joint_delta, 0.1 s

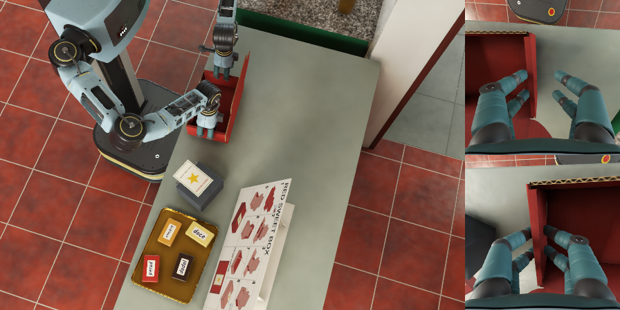R joints 79 28 -107 97 72 -79 -27, 442 -120 49, 4 -18 -98, -19 97 -18, 3, tips 19 -13 130, 19 7 131, -19 8 130, -19 -12 131. L joints 52 40 -74 113 60 -91 -9, 389 114 74, 0 -1 -100, -21 98 -1, 38, tips 18 25 131, 19 -29 132, -19 -29 132, -19 25 131. Torso joints 757. Base. Camera 834 -701 1685, -16 31 -94, 89 45 0

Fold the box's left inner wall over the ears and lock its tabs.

R495546511524512535464497t500499500i500501500m500501500r500499500 L508501505512508482508486t500500500i500503500m500503500r500500500 B500500500
